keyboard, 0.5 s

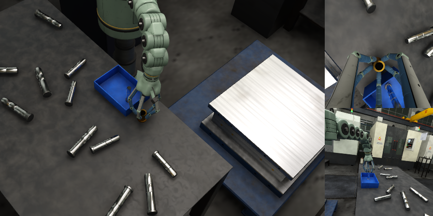R 32 1288 825, -11 97 -20, -75 6 66, 36, tips 0 -22 192, 20 -7 192, 14 19 192, -16 21 191, -24 -8 192. Camera 1330, 7 83 55, 100 -9 0

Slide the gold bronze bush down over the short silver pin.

> r11 x19 thumb 0 11 -3 index -8 3 -4 middle -9 -12 -5 ring 8 -11 -4 little 14 4 -4
